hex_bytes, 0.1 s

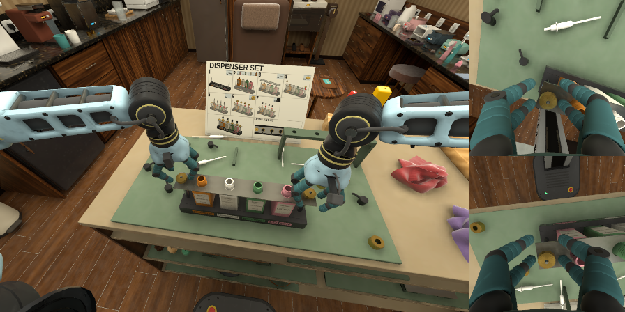R 186 394 215, -3 100 -8, -97 -1 23, 35, tips 19 -26 131, 19 25 131, -19 26 131, -19 -26 131. L -147 391 294, -1 100 8, 98 0 17, 35, tips 19 27 131, 19 -25 131, -19 -26 131, -19 26 131. Base. Camera 546, 0 74 67, 100 0 0

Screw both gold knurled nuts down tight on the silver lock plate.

8017D57FF8347F958EA638008008008008008008008008008008008007FE7DA7FD82181363BA63800800800800800800800800800800800800800800800
